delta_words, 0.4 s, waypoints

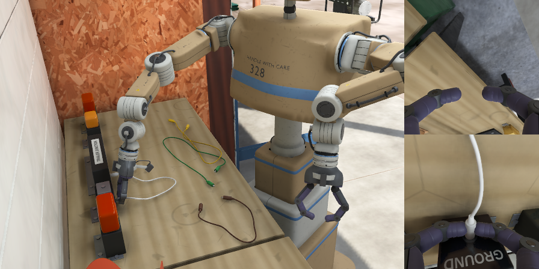R -314 802 1060, -26 92 -28, 29 -21 -94, 6, tips 0 -13 129, 0 10 130. L 253 715 824, -10 95 -29, 95 0 -31, 24, tips 0 21 130, 0 -20 131. Base. Camera 1631, -3 48 88, 100 6 0

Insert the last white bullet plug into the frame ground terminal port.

R left 1 near 1 tipaway 0 open 8t500496500i500504500 L right 0 tipaway 0 open 1t500500499i500499500 B500500500
